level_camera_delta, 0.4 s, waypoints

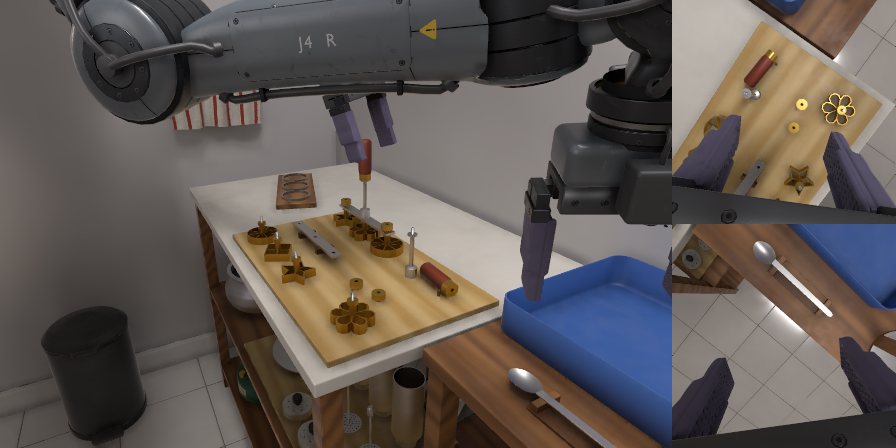R 206 180 303, 8 99 13, 98 -5 -20, 94. L 52 151 678, 29 95 -11, -62 10 -78, 74. Base. Camera 417, -1 38 92, 100 3 0

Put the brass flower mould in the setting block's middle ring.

R500500500500500500500 L500500500500500500500 B499501461
